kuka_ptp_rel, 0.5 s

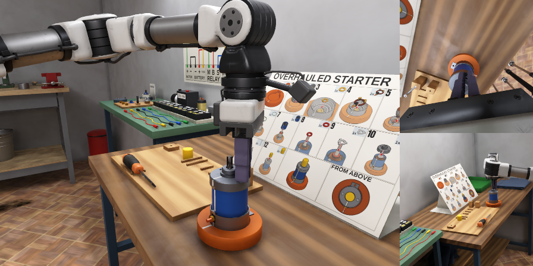R joints -7 101 90 102 80 88 -24, 602 -352 123, 0 -1 -100, -94 -34 0, 8. Torso joints 607. Camera 241 -568 298, 74 63 -25, 64 -77 -2

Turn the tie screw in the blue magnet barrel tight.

PTP_REL {A1 0.02, A2 -1.75, A3 -1.53, A4 0.67, A5 1.14, A6 1.94, A7 35.75}
GRIP(0.0)
